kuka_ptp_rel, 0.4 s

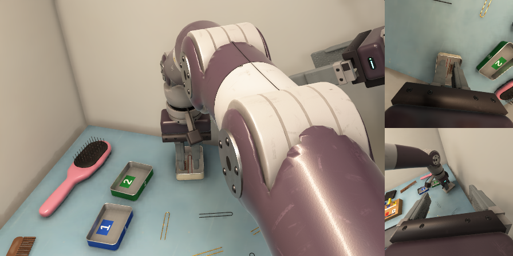R joints -1 -2 44 116 -47 -44 -156, 477 -71 1073, 70 51 -50, 55 -83 -9, 94. L joints -9 80 2 42 0 55 -13, 615 97 833, 0 0 -100, 39 92 0, 19. Torso joints 748. Camera 29 318 1404, 74 -29 -61, -41 -91 -5

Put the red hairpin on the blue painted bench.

R: PTP_REL {A1 0.00, A2 0.05, A3 -0.01, A4 -0.05, A5 -0.01, A6 0.02, A7 0.02}
L: PTP_REL {A1 0.06, A2 2.99, A3 -0.83, A4 -2.64, A5 0.01, A6 0.85, A7 -0.07}
